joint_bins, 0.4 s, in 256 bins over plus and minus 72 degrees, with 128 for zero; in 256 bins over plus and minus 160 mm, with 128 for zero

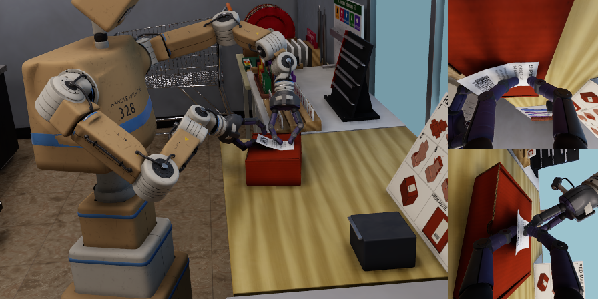R joints 51 7 -72 107 -10 -58 77, 441 120 114, 65 64 -41, 49 5 87, 14, tips 0 -17 145, 0 14 146. L joints 108 24 -117 73 -44 34 -23, 514 134 96, 5 -50 -86, 100 9 1, 13, tips 0 15 145, 0 -15 147. Torso joints 425. Base. Camera 734 -1489 669, -23 91 -34, 97 22 -7

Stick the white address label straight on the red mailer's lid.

128 128 128 128 128 128 128 36 128 128 128 128 128 128 128 128 128 128 128 128 128 48 128 129 128 128 127 128 128 128 128 128
